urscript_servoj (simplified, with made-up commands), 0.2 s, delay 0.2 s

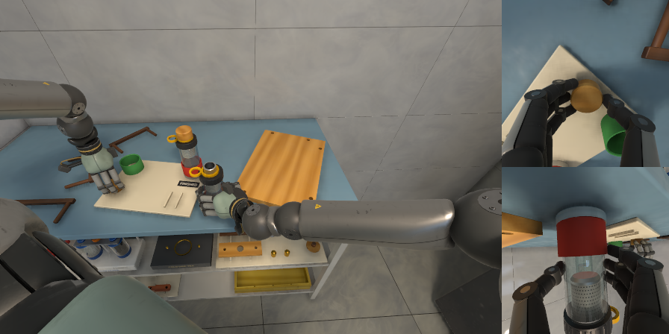R joints 88 -9 -118 93 2 -32 11, 451 358 876, 35 84 -41, -92 38 0, 54, tips 0 -38 145, 23 39 146, 0 34 146, -23 32 146. L joints -3 110 -31 85 -58 22 -33, 337 701 836, 0 0 -100, 49 87 1, 47, tips 0 35 145, 23 -20 147, 0 -30 146, -23 -20 147. Torso joints 652. Base. Camera 126 45 1384, 64 36 -68, 49 -87 0
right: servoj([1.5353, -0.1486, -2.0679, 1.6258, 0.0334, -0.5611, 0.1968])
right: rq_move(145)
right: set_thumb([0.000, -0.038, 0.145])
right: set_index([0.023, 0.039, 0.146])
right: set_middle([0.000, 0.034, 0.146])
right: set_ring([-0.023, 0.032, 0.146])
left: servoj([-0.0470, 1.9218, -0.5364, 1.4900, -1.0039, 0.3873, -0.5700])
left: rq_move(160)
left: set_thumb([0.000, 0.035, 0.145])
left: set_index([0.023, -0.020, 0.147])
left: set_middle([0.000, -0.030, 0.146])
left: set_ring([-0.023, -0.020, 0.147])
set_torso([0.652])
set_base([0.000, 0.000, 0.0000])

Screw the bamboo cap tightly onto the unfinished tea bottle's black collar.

right: servoj([1.5336, -0.1470, -2.0707, 1.6267, 0.0425, -0.5615, 0.1931])
right: rq_move(175)
right: set_thumb([0.000, -0.005, 0.136])
right: set_index([0.023, 0.024, 0.144])
right: set_middle([0.000, 0.014, 0.141])
right: set_ring([-0.023, 0.012, 0.140])
left: servoj([-0.0342, 1.9363, -0.5398, 1.5002, -1.0114, 0.3954, -0.5655])
left: rq_move(199)
left: set_thumb([0.000, -0.002, 0.132])
left: set_index([0.023, -0.008, 0.141])
left: set_middle([0.000, -0.009, 0.141])
left: set_ring([-0.023, -0.008, 0.141])
set_base([0.000, 0.000, -0.0004])
